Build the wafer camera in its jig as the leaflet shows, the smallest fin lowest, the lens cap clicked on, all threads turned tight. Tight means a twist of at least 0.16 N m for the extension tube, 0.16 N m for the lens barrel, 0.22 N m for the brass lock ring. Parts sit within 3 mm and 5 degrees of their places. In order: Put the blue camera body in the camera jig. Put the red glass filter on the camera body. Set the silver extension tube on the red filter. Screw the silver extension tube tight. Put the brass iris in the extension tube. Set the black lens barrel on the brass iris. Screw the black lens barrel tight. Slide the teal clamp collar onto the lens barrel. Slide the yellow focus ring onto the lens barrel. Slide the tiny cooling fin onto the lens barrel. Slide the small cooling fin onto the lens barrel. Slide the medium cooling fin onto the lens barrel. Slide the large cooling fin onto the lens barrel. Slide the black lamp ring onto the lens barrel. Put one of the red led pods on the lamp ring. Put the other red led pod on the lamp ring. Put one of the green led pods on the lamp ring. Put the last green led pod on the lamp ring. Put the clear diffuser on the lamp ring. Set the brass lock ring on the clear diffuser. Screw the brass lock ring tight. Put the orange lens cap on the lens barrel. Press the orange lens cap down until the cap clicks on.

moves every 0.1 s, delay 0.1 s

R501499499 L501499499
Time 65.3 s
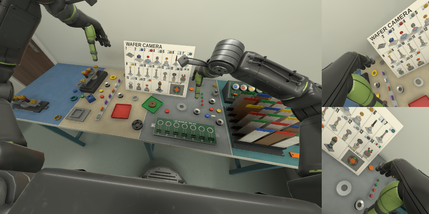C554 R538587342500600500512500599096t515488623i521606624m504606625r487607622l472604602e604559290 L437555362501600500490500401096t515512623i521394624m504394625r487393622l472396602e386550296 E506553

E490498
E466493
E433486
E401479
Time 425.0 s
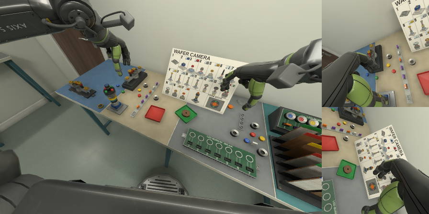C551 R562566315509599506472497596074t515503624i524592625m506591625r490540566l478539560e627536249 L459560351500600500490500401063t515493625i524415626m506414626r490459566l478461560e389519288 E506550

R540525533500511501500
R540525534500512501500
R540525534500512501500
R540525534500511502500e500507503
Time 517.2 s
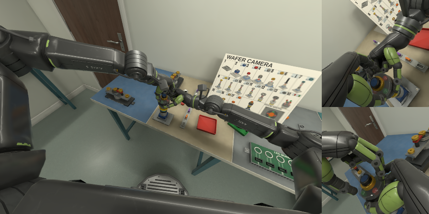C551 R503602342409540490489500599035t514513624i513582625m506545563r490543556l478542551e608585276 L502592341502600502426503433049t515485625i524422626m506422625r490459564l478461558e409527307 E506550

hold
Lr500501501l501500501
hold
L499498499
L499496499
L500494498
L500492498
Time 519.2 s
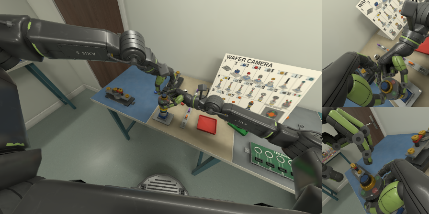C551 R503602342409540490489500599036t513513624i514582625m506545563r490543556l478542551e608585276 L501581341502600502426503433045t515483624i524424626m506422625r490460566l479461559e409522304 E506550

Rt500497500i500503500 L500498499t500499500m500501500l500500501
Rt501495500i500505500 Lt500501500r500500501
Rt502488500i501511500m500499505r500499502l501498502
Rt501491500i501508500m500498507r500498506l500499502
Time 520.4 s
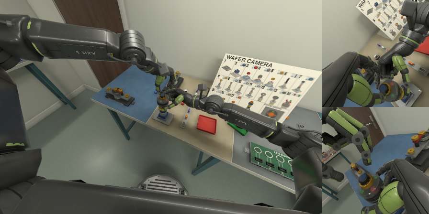C551 R503602342409540490489500599052t515501624i515593625m506544576r490541564l478540558e609585276 L501580341502600502426503433044t515483624i524424626m506423625r490460567l478461559e409522305 E506550

R505499499m500501500l501500501 L498487500
R512499500r500499501 L497483501
R521496502m500500499 L496481504
R529493503m500499498 L495481505
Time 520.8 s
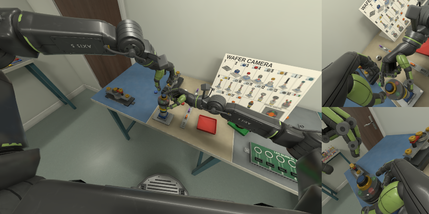C551 R508601343409540490489500599053t515501624i515593625m506545576r490540566l479540559e612582274 L500574342502600502426503433044t515483624i524424626m506423625r490460567l478461559e408520303 E506550

R534488503 L496487503
R531485502
R519490500
L499499499
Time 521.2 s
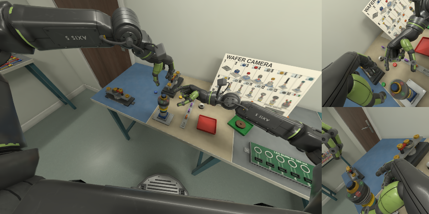C551 R520597344409540490489500599052t515501624i515593625m506544575r490540566l479540559e617579268 L499570344502600502426503433044t515483624i524424626m506423625r490460567l478461559e407519303 E506550

R499499499
R498498500
hold
hold
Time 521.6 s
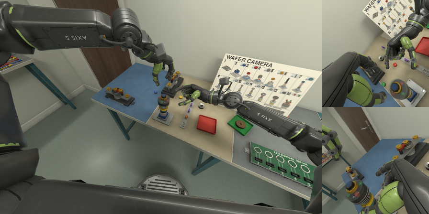C551 R520597344409540490489500599052t515501624i515593625m506544575r490540566l479540559e617579268 L499570344502600502426503433044t515483624i524424626m506423625r490460567l478461559e407519303 E506550

hold
R499499500
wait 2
R500499499
hold
R497503498500502500500
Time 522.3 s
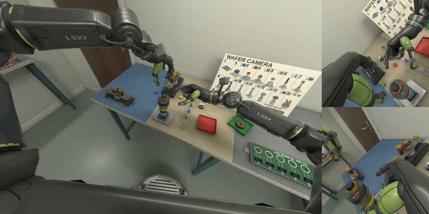C551 R520597345409540490489500599052t515501624i515593625m506544575r490540566l479540559e617579268 L499570344502600502426503433044t515483624i524424626m506423625r490460567l478461559e407519303 E506550

R493511495500503499500
R492512494500503500500
hold
hold
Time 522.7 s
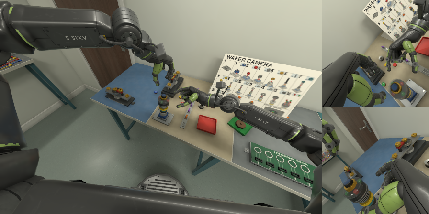C551 R518601343409540493493500600052t515501624i515593625m506544575r490540566l479540559e617579268 L499570344502600502426503433044t515483624i524424626m506423625r490460567l478461559e407519303 E506550

hold
L500506498500486500500t500502500i500498500m500499500
L501513496499473500500
L503516495500468500500t500501500e525481501
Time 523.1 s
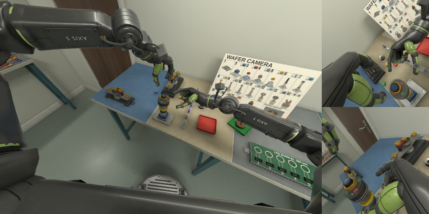C551 R518601343409540493493500600052t515501624i515593625m506544575r490540566l479540559e617579268 L500573343502600502436502423046t515483624i524423626m506423625r490460567l478461559e410516303 E506550

L503515496500467500500e530482502
L503515496500467500500
L502514496500469500500
L500508498500480500500
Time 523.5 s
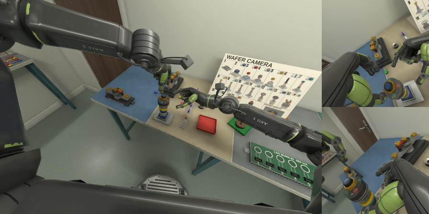C551 R518600344409540493493500600052t515501624i515593625m506544575r490540566l479540559e617579268 L501580342501600502479502402047t515484624i524422626m506422625r490460567l478461559e423510304 E506550

L499502499
L499500499500499500500
hold
R498499498 L499500498
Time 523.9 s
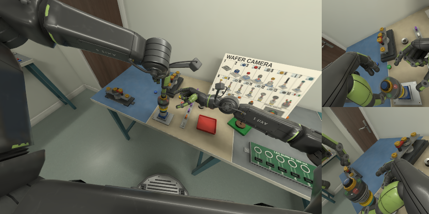C551 R518600343409540493493500600052t515501624i515593625m506544575r490540566l479540559e617579268 L501581342500600502491502400047t515484624i524422626m506422625r490460567l478461559e426510305 E506550

R495501498 L499508498
R491502498 L500516498
R484501498 L500519498
R479499498 L499517499
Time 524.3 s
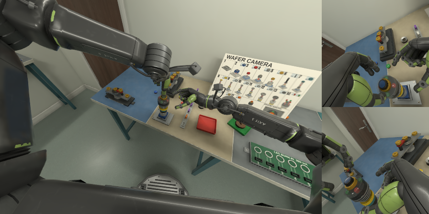C551 R517601343409540493493500600052t515501624i515593625m506544575r490540566l479540559e616579269 L501585342500600502491502400047t515484624i524422626m506422625r490460567l478461559e426512306 E506550

R477499497 L498513499
R479499497 L499509498
R483499498 L499504498
R488498498
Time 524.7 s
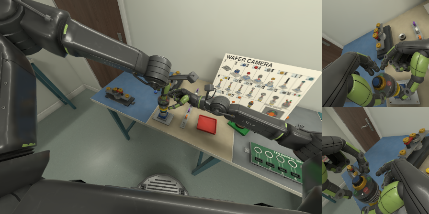C551 R508602343409540493493500600052t515501624i515593625m506544575r490540566l479540559e612583273 L501591341500600502491502400047t515484624i524422626m506422625r490460567l478461559e428514308 E506550

R492499498
R494499498
hold
hold
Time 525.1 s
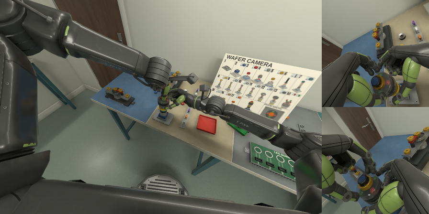C551 R504601342409540493493500600052t515501624i515593625m506544575r490540566l479540559e609586274 L501592341500600502491502400047t515484624i524422626m506422625r490460567l478461559e427515308 E506550

R499499499
hold
Rt500506500i500494500
Rt500512500i500488500
Rt500512500i500488500
Rt500505500i500495500m500500499
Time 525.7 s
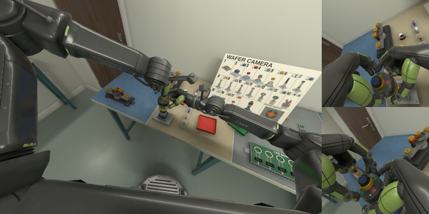C551 R504601342409540493493500600040t515509624i515584625m506544575r490540566l479540559e609586275 L501592341500600502491502400047t515484624i524422626m506422625r490460567l478461559e427515308 E506550

Rt501509500i501490500m500500497r500501498l500500498
Rt501515499i502483499r500500497
Rt501516498i502483498m500500497l500500497
Rt501519497i502481497m500500497r500500497
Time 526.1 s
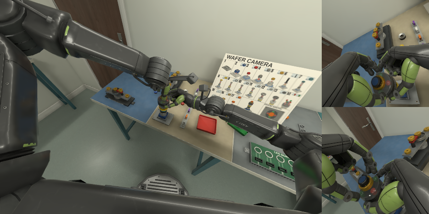C551 R504602342409540493493500600035t515513625i515581626m506544572r490540563l479540557e609586274 L501592341500600502491502400047t515484624i524422626m506422625r490460567l478461559e427515308 E506550

Rt501519497i502481497m500500497r500500497l501501498
Rt500518497m500500497r500500497l501501498
Rt500516498i501484498m500500497r500500497l500501498
Rt500514498i501485498m500500497l500500498
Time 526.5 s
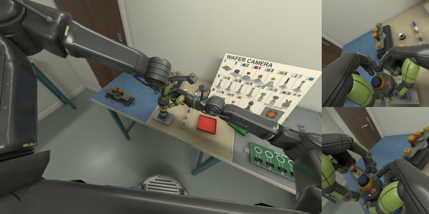C551 R504602342409540493493500600035t515513624i515581625m506544568r491540560l479541555e609586274 L501592341500600502491502400047t515484624i524422626m506422625r490460567l478461559e427515308 E506550

Rt500513499i501487499m500500497r499501497l500500498
Rt500512499i502488499m500500497l500500498
R499498498t500511499i502489499
Rm500501498r500501499l500501499
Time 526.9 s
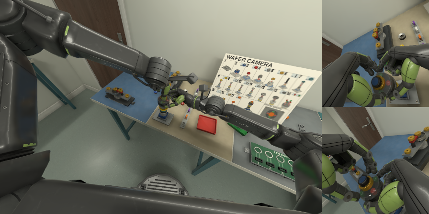C551 R504601342409540493493500600035t515513624i514581625m506544564r490541557l479541552e609586274 L501592341500600502491502400047t515484624i524422626m506422625r490460567l478461559e427515308 E506550

Rt500511499r500502499l500501499
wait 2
Lt500497500i500502500m500501500r500500499
L499498499t501491499i499505499m500504499r500500498l500500499
L499499499t500497500i500502500m500501500r500500499l501500500
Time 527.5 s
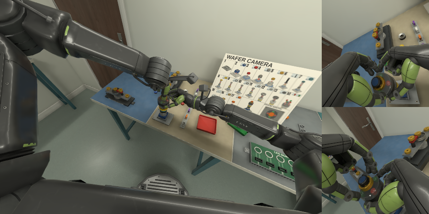C551 R504601342409540493493500600036t515513624i515582625m506545563r490543556l478542551e609586274 L501592341500600502491502400045t515483624i524423626m506423625r490460566l478461559e427515308 E506550

L500501499t500491498i500505499m500505499r500499499l501500499
L500503499t500499500i500501500m500501500r500500501l500500501
L499502499t500493499i500504500m500504500r500500499l500500499
Lt500504501i500499500m500500501r500500501l500500501
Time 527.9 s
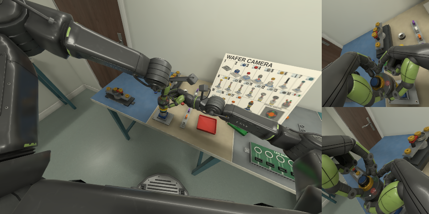C551 R504601342409540493493500600036t515513624i515582625m506545563r490543556l478542551e609586274 L501592341500600502491502400032t516475623i524428625m506428625r490460565l479461559e428515308 E506550

Lt499505501i500499500
Lt499507501
hold
Lt500504500
L499500499t500501500
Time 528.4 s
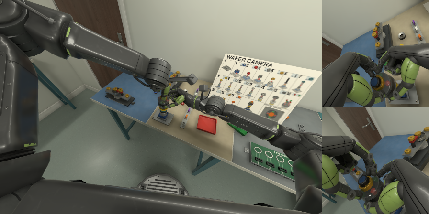C551 R504601342409540493493500600036t515513624i515582625m506545563r490543556l478542551e609586274 L501592341500600502491502400040t515482624i524427625m506427625r490460566l479461560e428515308 E506550

L499501499t500499500
Lt500498500m500499500
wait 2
L499499498t500499500
L499497498m500499501
Rt501512499i501487499
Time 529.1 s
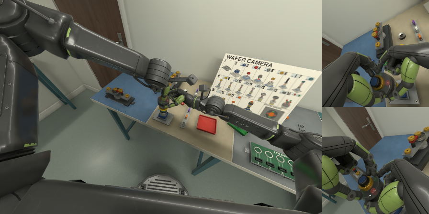C551 R504601342409540493493500600036t515513624i515582625m506545563r490543556l478542551e609586274 L501593341500600502491502400039t515480624i524427625m506426625r490460566l479461560e428515308 E506550

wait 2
Lt500495500i500504500m500506500
R499499499
Lt500495500i500504500m500506500
Rt501511499i502489499 Lt500496500i500504500m500501499
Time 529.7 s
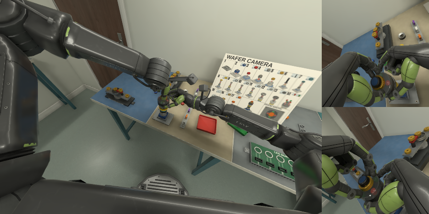C551 R504601342409540493493500600036t515513624i514581625m506545563r490543556l478542551e609586274 L501592341500600502491502400032t515476624i524429625m506430626r490460566l479461560e427515308 E506550

L500499499t500496500i500504500
Lt500501500i500504500
Lt500498500i500499500
R499498499 Lt501486496i499505498m500507498r500500498l500500499
Lt503473491i498511497m500513496r500500497l500500497
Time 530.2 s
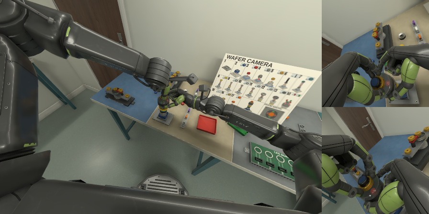C551 R504601342409540493493500600036t515513624i515582625m506545563r490543556l478542551e609586274 L501592341500600502491502400027t515473624i524433625m506430625r490460566l479461559e428515308 E506550

Rt501512499i501488499 Lt504466487i498516495m499517494l501500497
Lt504468487r500500497
R499498499 Li498516495m499517493r500500497l501499498
Ll500500498
R499499500 Lr500500497l500500498
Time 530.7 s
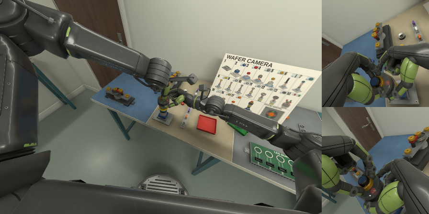C551 R504601342409540493493500600036t515513624i514581625m506545563r490543556l478542551e609586274 L501592341500600502491502400024t515471624i524434625m506431625r490460561l479460556e428515308 E506550

L499499499500506500500l500500498
L499499499500517500500t503469487r500499497l500499498e484502498
L499499499500519500500
L498499499500510500500r500499498l500499498
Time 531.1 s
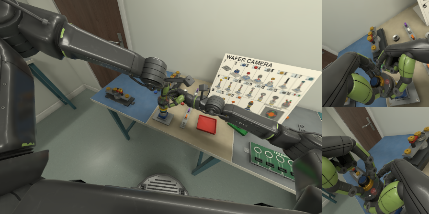C551 R504602343409540493493500600036t515513625i514581625m506545563r490543556l478542551e609586275 L501593341500600502475502403023t517471624i524434625m505431625r490459558l479460553e424516308 E506550

L499499499500503499500
hold
Lt498470488r499499499l500499499
hold
L499499499500501500500
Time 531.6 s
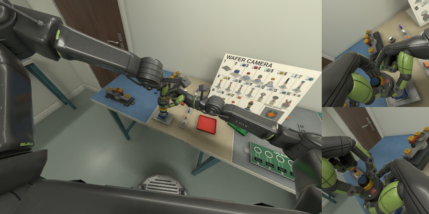C551 R504602343409540493493500600036t515513625i514581625m506545563r490543556l478542551e609586275 L501593341501600502470502405023t518470624i524434625m505432625r490458556l478458551e422516308 E506550

L499499499500506500500r500498499
L499499499500510500500
L499499499501508500500t497470488
hold
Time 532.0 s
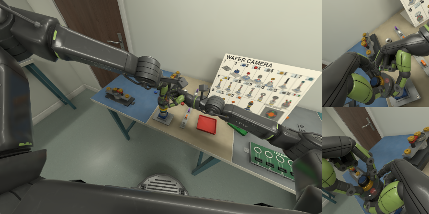C551 R504602343409540493493500600036t515513625i514581625m506545563r490543556l478542551e609586275 L501593342501600502461503408022t519470624i523434625m505432625r490457556l478458551e420517307 E506550

Rt499512498 L500499498500501500500
R499498498 Lt495470488
hold
Rt500509500i502491500 Lt497478492i499512497m501513496
Rt500503500i501497500 L499498499t498492498i500504499m501504499
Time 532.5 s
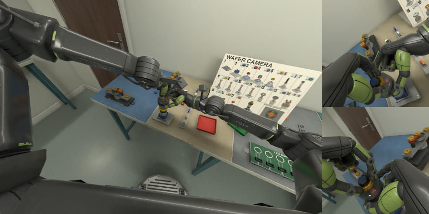C551 R504602343409540494493500600037t515512624i514582625m506545563r490543556l478542551e609586274 L501593341501600502461502408023t519471624i524435625m505431625r490457556l478458551e420517307 E506550

Rt500499500i500501500 Lt500501500i500499500m500499500
Rt501497500i500503500 Lt500503500i499496500m500497500
Rt501495500i500505500 Lt500504500i499495500m499495500
Rt500489500i500511500m500499505r500500503l501498502 Lt498512500i500490500m500490500r500502504l500502504
Rt500492500i501508500m500499506r500499504l501497503 Lt497510500i500493500m501493500r500501503l500501503
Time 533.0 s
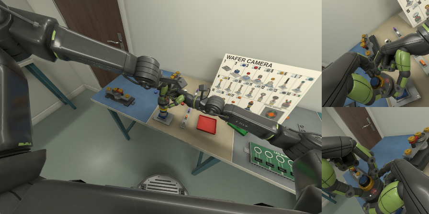C551 R504601343409540493493500600046t515506625i514588625m506545564r490543557l478541551e609586275 L501592341501600502461503408035t518477624i523428625m504425625r490457557l478459552e419517307 E506550

Ri501504500m500500506r500498507l500499504 Lt497506500m502498500r500502507l501502506
Rt500499500m500500506r500499504l500499503 Lm501502500r500501504l501500503
Rm500499505r500501503 Lr500500504l500500503
Rm500499504r500500502l500500502 Lm500501500r500500502l500500502
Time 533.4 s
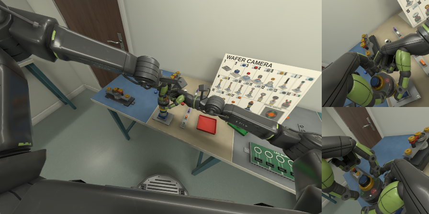C551 R504602343409540493493500600052t515501624i515593625m506544572r490541563l478539556e609586275 L501592341501600502460503408044t516483624i523424625m506423625r490459563l478460557e419517307 E506550

Rr500500502 Lr500500502
Rl501500502
Rr500500502l501500502 Lr500500501l501500501
Rr500499501 Lr500501501
Rr500499501l500500502 L499495499
R500499499 L499491499r500501501l500501501
